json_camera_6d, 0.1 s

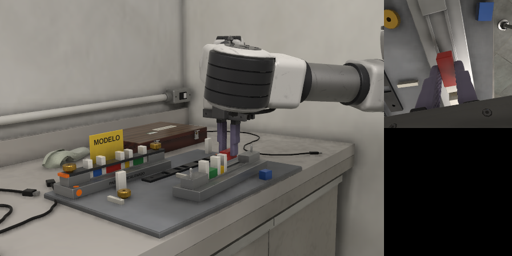R 84 49 1032, 1 98 18, 81 10 -58, 19. Camera 317, -2 -98 -18
{"arm": {"position": [0.084, 0.049, 1.032], "rotation": [0.588, -0.154, 0.794, 0.809, 0.100, -0.580], "gripper": 0.019}}

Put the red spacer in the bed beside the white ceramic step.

{"arm": {"position": [0.084, 0.063, 1.034], "rotation": [0.589, -0.154, 0.794, 0.808, 0.101, -0.580], "gripper": 0.010}}
